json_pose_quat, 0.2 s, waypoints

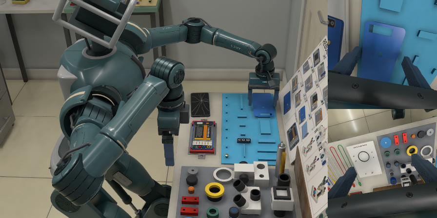R 270 -306 327, 0 0 -100, -1 100 0, 110. L 541 312 38, 0 0 -100, -100 2 0, 82. Base. Camera 397 -1193 1061, -13 81 -57, 99 11 -6
{"right": {"position": [0.270, -0.306, 0.327], "rotation": [0.002, 0.004, -1.000, -0.002], "gripper": 0.110}, "left": {"position": [0.541, 0.312, 0.038], "rotation": [0.001, 0.699, -0.715, 0.000], "gripper": 0.082}, "base": [0.000, 0.000, 0.000]}

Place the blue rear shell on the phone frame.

{"left": {"position": [0.544, 0.314, 0.035], "rotation": [-0.001, 0.707, -0.707, -0.001]}}
